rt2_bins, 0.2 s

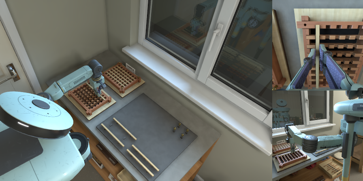R 564 418 63, 0 1 -100, -99 -14 0, 9. Base. Camera 141 -542 1250, 41 52 -75, 81 -58 4

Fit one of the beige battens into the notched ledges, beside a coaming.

0 128 128 127 127 128 128 255 128 128 128
